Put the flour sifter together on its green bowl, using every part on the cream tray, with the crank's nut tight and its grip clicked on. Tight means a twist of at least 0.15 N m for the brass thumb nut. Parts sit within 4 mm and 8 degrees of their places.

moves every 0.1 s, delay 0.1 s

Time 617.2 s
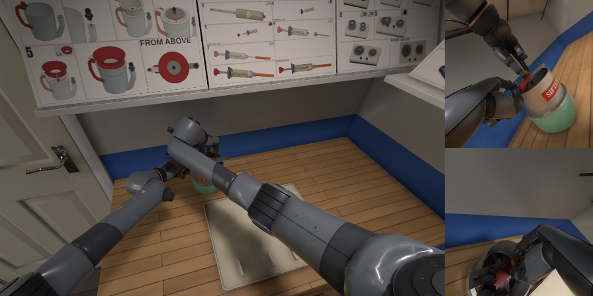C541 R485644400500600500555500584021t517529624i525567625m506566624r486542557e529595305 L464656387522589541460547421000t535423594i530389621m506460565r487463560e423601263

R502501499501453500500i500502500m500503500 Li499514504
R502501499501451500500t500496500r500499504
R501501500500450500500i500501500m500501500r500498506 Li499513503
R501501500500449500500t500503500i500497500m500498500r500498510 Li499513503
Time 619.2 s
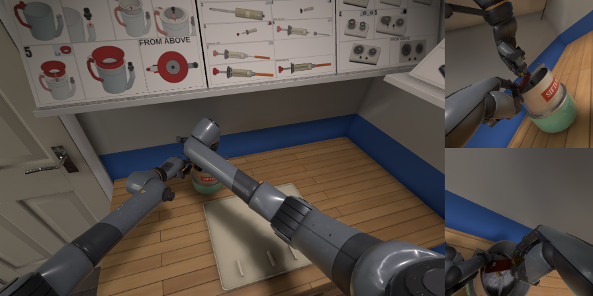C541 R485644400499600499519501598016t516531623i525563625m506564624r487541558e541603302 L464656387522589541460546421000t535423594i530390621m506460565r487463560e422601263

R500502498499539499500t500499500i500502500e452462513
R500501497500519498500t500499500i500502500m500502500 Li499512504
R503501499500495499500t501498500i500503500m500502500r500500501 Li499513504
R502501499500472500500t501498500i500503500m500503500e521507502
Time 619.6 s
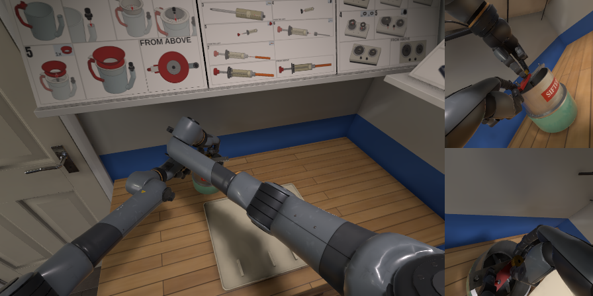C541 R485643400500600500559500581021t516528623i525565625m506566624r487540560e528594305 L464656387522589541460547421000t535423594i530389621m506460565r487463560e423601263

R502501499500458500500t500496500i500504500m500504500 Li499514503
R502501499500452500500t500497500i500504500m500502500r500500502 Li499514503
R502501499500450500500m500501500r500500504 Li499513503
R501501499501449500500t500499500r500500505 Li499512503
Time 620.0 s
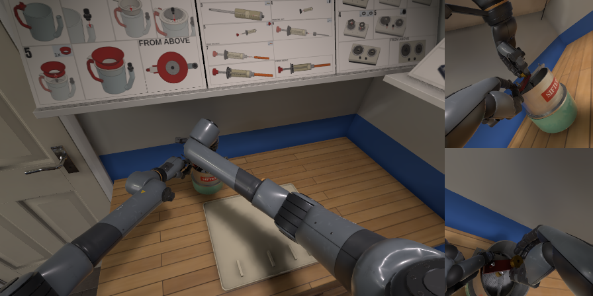C541 R485644400501600500499500600028t516525623i526570625m506570624r487540561e543601304 L464656387522589541460546421000t535423594i529390621m506460565r487463560e422601263

R501500499501449501500t501505500i499493499m500496500r500500505
R501500499500450501500i499493499m500495500 Li499512504
R501499500500452501500 Li499513504
R501500500500454501500t500504500i500496500m500495500 Li499513504
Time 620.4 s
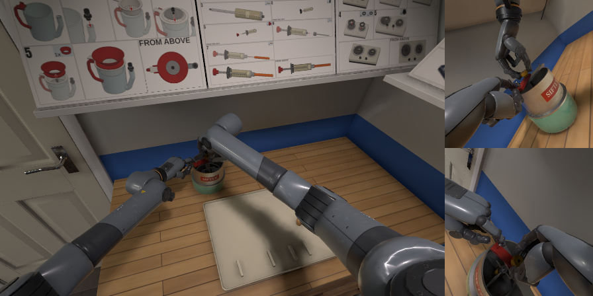C541 R486644399501600500431501572020t517528623i525565624m506566624r487540566e555599306 L464656387522589541460546421000t535423594i530390620m506460565r487463560e422601263

R501500499500457501500t500503499i500499499m500499499 Li499513504
R500499498500473501500t500509498i500496499m500497499r500500497 Li499513504
R500499497499493501500t501515496i500493498m500496498 Li499513504
R500500497499517501500t501511497i500494499r500500497e491509495 Li499513504
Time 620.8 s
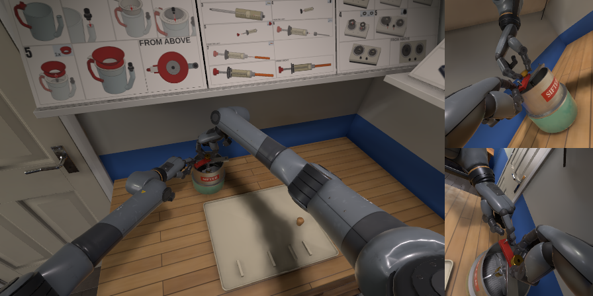C541 R486644400501600501405501531018t517530623i525565624m506564624r487540566e551588313 L464656387522589541460546421000t535423594i530390620m506460565r487463560e422601263

R501500498499537500500r500500497 Li499513504
R501501499500546500500t501510497i499493498m500495498r500500497e495524485 Li499513504
R500501500500549500500t501512497i499492498m500494498 Li499513504
R498501500500550500500t501514496i499491498m500493498r500500497
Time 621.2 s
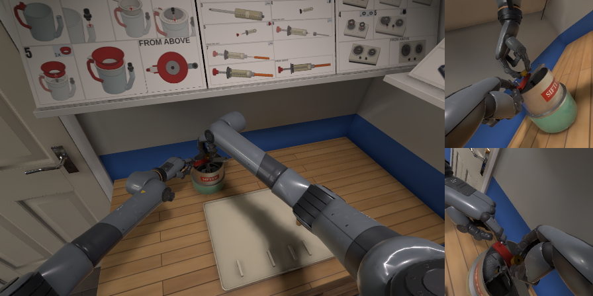C541 R486644400500600499435501576017t517531623i525564625m506564624r487540562e553598307 L464656387522589541460546421000t535423594i530390620m506460565r487463560e422601263

R498501500500551500500
R499501500500551500500t502514496i499492498m500494498r500501497 Li499514504
R499502500500550499500t502511497i500494498m500495498e455484507 Li499514504
R499502499500550499500t501505499i500498499m500498499r500500499 Li499514504
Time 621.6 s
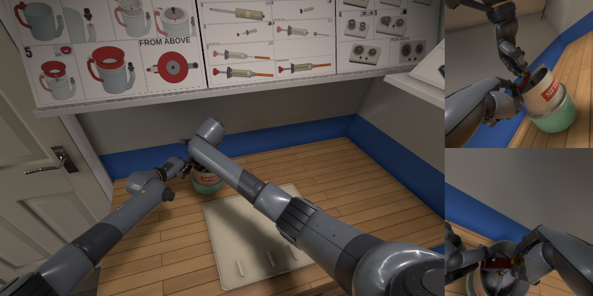C541 R485644400499600499505501600016t516531623i525563625m506564624r487541558e544603302 L464656387522589541460546421000t535423594i530390620m506460565r487463560e422601263

R499502498499549499500t500499500i500501500m500501500r500499502e444462513 Li499514504
R499502497499533499500i500502500
R501501498500513499500t500499500i500502500m500502500e477476508
R502501498500488499500t501498500i500503500m500502500
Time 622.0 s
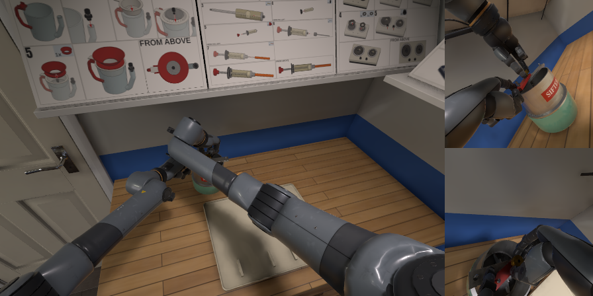C541 R485644400500600500559500581020t516529624i525565625m506565624r487540560e529595305 L464656387522589541460546421000t535423594i530390620m506460565r487463560e423601263

R502501499500465500500t501496500i500505500m500504500
R502501499500453500500t501495500m500504500r500500503 Li499514505
R502500499501450500500r500500505 Li499514505
R501500499501449500500r500500505 Li499514504
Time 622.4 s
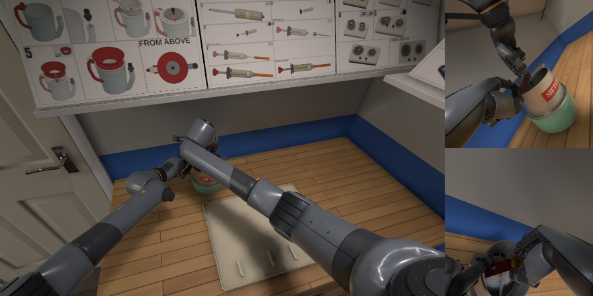C541 R485644400501600500510500599028t517524624i526570625m506569624r487540561e540600304 L464656387522589541460546421000t535423594i530390621m506460565r487463560e422601263

R501501500500450501500t500502500i500499500m500499500r500500504 Li499512504
R502501500500451501500t500506500i500495500m500495500 Li499512504
R502500500501451501500 Li499512504
R501499500500452501500t500505500i500495500m500495500 Li499512503
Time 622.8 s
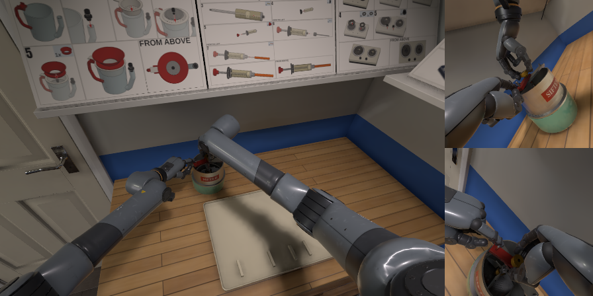C541 R486644399501600500439501579024t517527624i525568625m506567625r487540566e554600305 L464656387522589541460546421000t535423594i530390621m506460565r487463560e422601263

R501500499500454501500t500502500m500498500
R500499498500462502500t500504499i500497499m500498499 Li499511503
R500499498500480502500t501510497i500495498m500496498r500500497 Li499513504
Rt501514496i499493498m500494498 Li499513504
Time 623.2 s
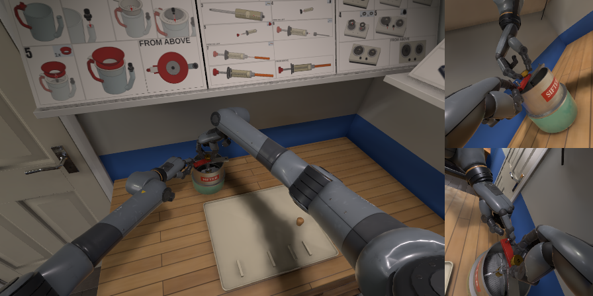C541 R486644400500600500405500531019t517529624i525565625m506565624r487540566e551589312 L464656387522589541460546421000t535423594i530390621m506460565r487463560e422601263

R501499497r500500497 Li499513504
Rt502514496i499493498m500493498r500500497 Li499513504
R501500498500503500500i499492498r500500497
R500501498499519499500e494511494
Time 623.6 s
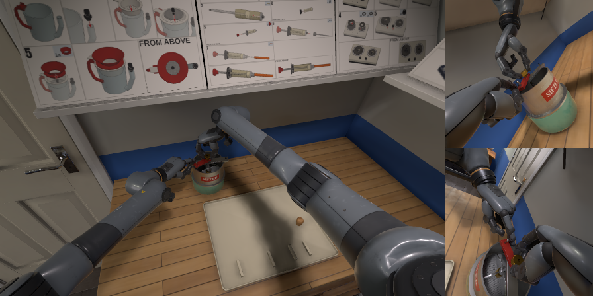C541 R486644400500600500405500530016t517531623i525564624m506564624r487540562e550588313 L464656387522589541460546421000t535423594i530390621m506460565r487463560e422601263

R501500499499537499500r500500497e496526485 Li499514504
R501500499500546500500 Li499514504
R500500500500549500500 Li499514504
R499501500500551500500r500501498 Li499514503
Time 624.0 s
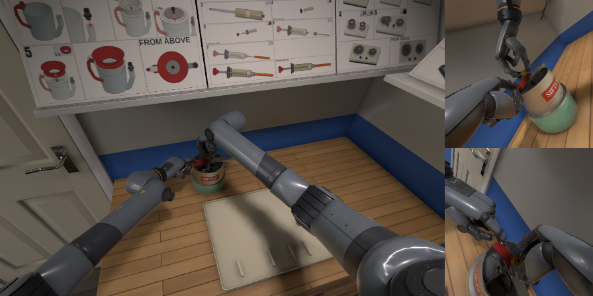C541 R486644400500600499435501576016t517531623i525564624m506564624r487540559e553598306 L464656387522589541460546421000t535423594i530390621m506460565r487463560e422601263

R499502500500551500500 Li499514503
R499502500500550499500 Li499513503
R499502499500550499500t501512497i500494499m500495498r500501499e456484507 Li499514504
R499501498500551499500t500505498i500498499m500498499 Li499513504
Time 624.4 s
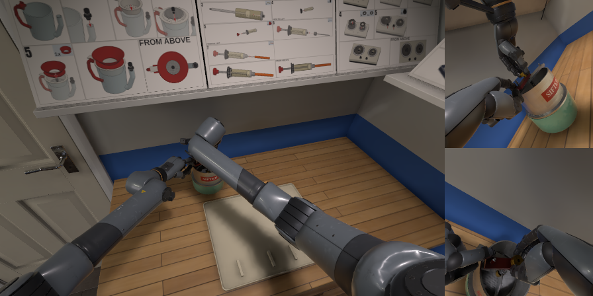C541 R485644400500600499505501600016t517531623i525564624m506563624r487541557e543603302 L464656387522589541460546421000t535423594i530390620m506460565r487463560e422601263

R500502498499549499500t501500500i500501500m500501500r500500501 Li499513504
R500502497499533499500t501499500i500502500m500501500r500499501e457463512 Li499515504
R500500497500513499500t501499500i500503500m500502500
R503500499500488499500t501498500i500503500m500502500 Li499515505
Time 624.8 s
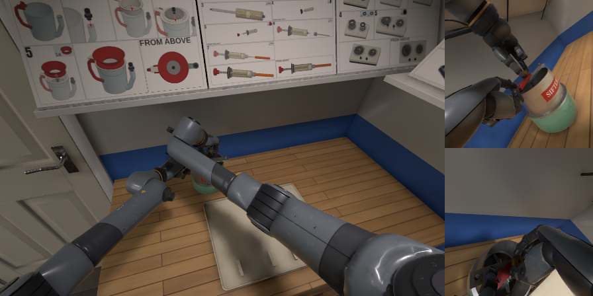C541 R485644400500600500559500580020t516528623i525565624m506566625r487541558e528595305 L464656387522589541460546421000t535423594i530390620m506460565r487463560e423601263

R502501499500466500500t500496500i500504500m500504500 Li499515505
R503502498500455500500t500495500m500504500r500499504 Li499515505
R502501499501451500500t500497500r500499506 Li499514504
R501501499501450500500i500501500 Li499514504
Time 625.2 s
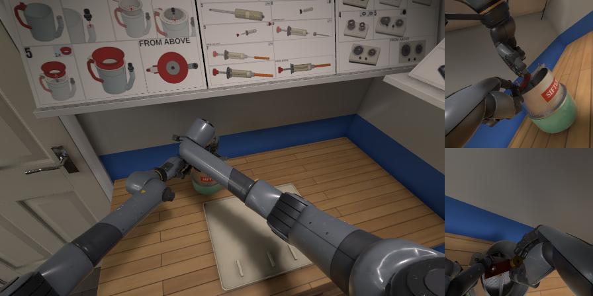C541 R485644400501600500512500599028t516524623i526569624m506569624r487540560e539601303 L464656387522589541460546421000t535423594i529391621m506460565r487463560e422601263

R501501499500450501500t500502500m500499500r500500506 Li499514504
R501500499500449501500t500505500i500496500m500495500 Li499513504
R501499500500449501500 Li499513504
R501499500500451501500t500505500i500496500m500495500 Li499513504
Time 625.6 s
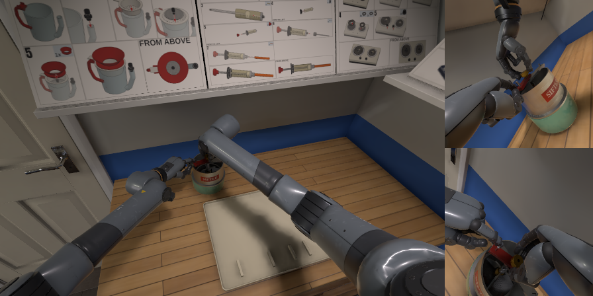C541 R486644400501600500440501580025t517527623i525568625m506567625r487540567e553601304 L464656387522589541460546421000t535423594i529390621m506460565r487463560e422601263

R501500499500453501500t500504500i500495500m500495500 Li499513504
R500500498500462501500t500501500i500499500m500499500e471460524
R500499497500480502500t501506498i500497499m500498499r500501498 Li499513503
Rt501513496i500495498m500496497r500500497 Li499513503
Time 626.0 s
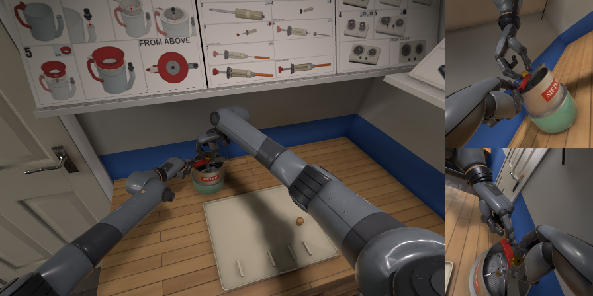C541 R486644400501600500405501531019t517529624i525565625m506564625r487540567e551589313 L464656387522589541460547421000t535423594i530390621m506460565r487463560e422601263

R501499497t501514495i500494498m500494497 Li499513503
Rt501514496i499492498m500493497r500500497 Li499513504
Rr500500497 Li499513504
R500500497500501500500r500500497 Li499513504
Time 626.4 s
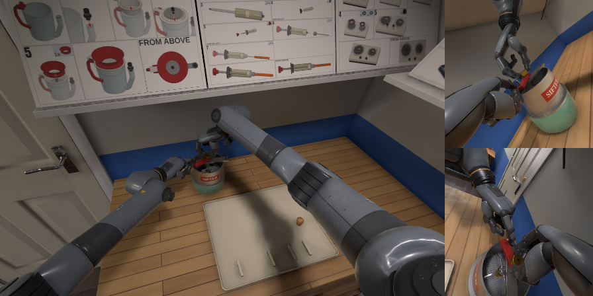C541 R486643400500600500404500530016t517531623i525565624m506564624r487540563e550588313 L464656387522589541460546421000t535423594i530390620m506460565r487463560e422601263

R501501498500516499500r500500497e493506497 Li499513504
R501502499500534499500
R500502499500544500500m500493498r500500497
R499501499500547501500 Li499514504
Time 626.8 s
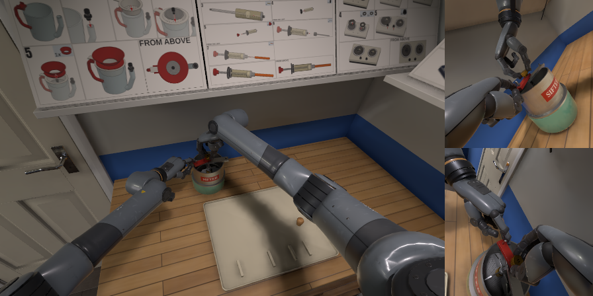C541 R486644400501600500420501560016t516531623i525564624m506564624r487540560e554593310 L464656387522589541460546421000t535423594i530390620m506460565r487463560e422601263

R499502500500548501500 Li499514504
R499502500500549500500t504514496r500501499 Li499514504
R499502500500550499500 Li499514504
R499502500500551499500 Li499514504
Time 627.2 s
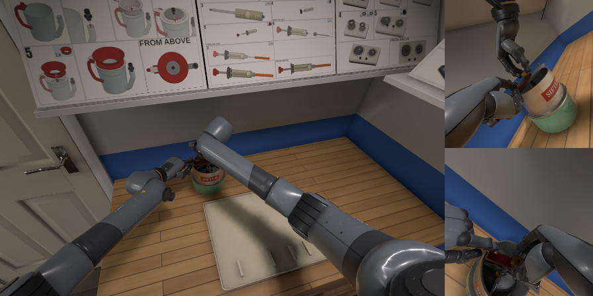C541 R485644400500600499481501598017t513530623i525563624m506564624r487541558e551602304 L464656387522589541460546421000t535423594i530390620m506460565r487463560e422601263

R500501499500495500500t507514496i500494498m500495498r500501499 Li499514504
R501501499500473500500 Li499514504
Li499514504
Li499513504
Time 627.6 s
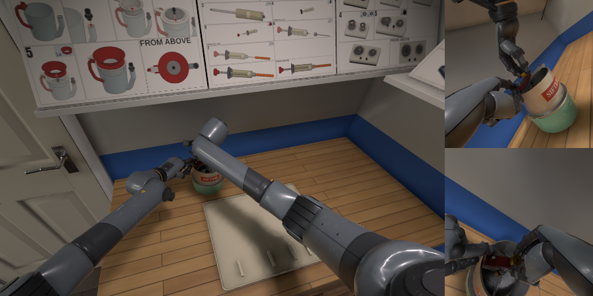C541 R486644400499600500487500599016t518530623i525565624m506562624r487542557e548603303 L464656387522589541460546421000t535423594i529390621m506460565r487463560e422601263

Li499513504
Rt501514496i499492498r500501499 Li499513504
R500502499500513499500 Li499513504
R500503499499534499500e464486507 Li499513504
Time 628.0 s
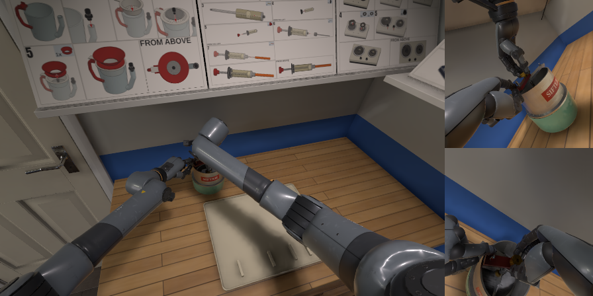C541 R486644400500600499486500599016t518530623i525565624m506562624r487542557e548603303 L464656387522589541460546421000t535423594i530390620m506460565r487463560e423601263

R498503499499546499500 Li499513504
R498503499499549499500 Li499513504
R500501499500500500500 Li499513504
Rt508515496i500496499
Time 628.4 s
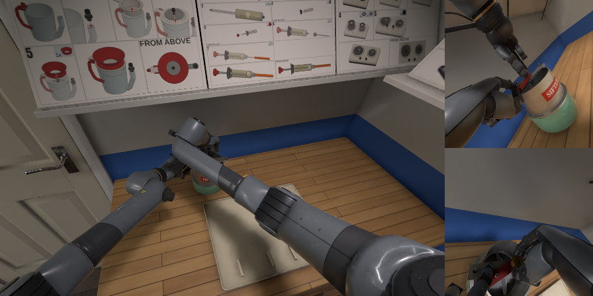C541 R485644400500600499546501589017t513530623i525562624m506564624r486543556e532597305 L464656387522589541460546421000t535423594i530390621m506460565r487463560e422601263

Li499514504
Li499514504
Rt501515495 Li499513504
Li499513504
